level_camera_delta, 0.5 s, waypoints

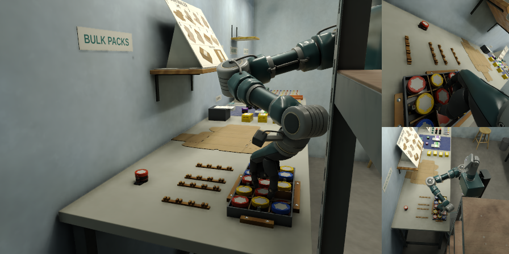R 174 326 659, 0 100 1, -42 -1 91, 25, tips 15 18 124, 14 71 126, 7 45 62, -10 43 56, -22 42 51. Base. Camera 367, -1 23 97, 100 3 0

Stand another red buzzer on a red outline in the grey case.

R495484501500500500509t500495500i500508500m500498508r500498506l500498505 B500500500
